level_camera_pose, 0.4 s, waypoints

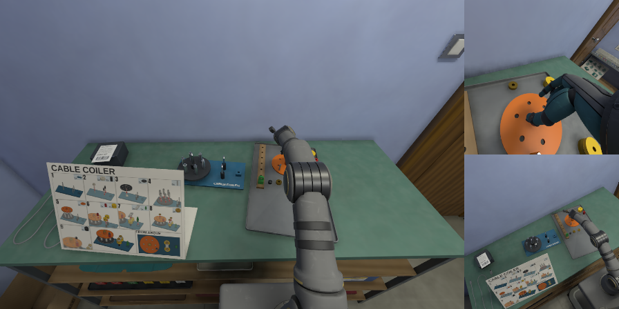R 260 597 674, -13 94 32, 93 0 38, 26, tips 13 12 105, 13 66 106, 5 36 62. Base. Camera 675, 0 68 74, 100 0 0
R565649418487594532593500538026t500500500i500500500m500500500 B500500500

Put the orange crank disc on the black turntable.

R565651411498594534600500505027
